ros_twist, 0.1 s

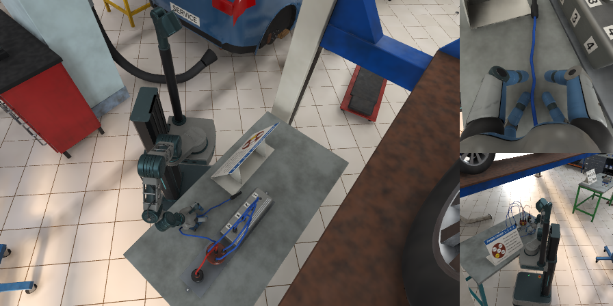R 138 -408 20, 51 37 -78, -4 -89 -45, 44, tips 0 -33 158, 34 0 157, 0 29 155, -30 0 155. Base. Camera 264 -809 1363, 1 52 -86, 100 6 4

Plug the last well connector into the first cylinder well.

twist: {linear: {x: -0.001, y: -0.005, z: 0.014}, angular: {x: 0.00, y: 0.00, z: 0.00}}
gripper: {position: 0.054}
thumb: {thumb_x: 0.000, thumb_y: 0.000, thumb_z: 0.000}
index: {index_x: 0.000, index_y: 0.000, index_z: 0.000}
middle: {middle_x: 0.000, middle_y: 0.017, middle_z: 0.002}
ring: {ring_x: -0.020, ring_y: 0.000, ring_z: 0.000}
cmd_vel: {linear: {x: 0.000, y: 0.000}, angular: {z: 0.00}}
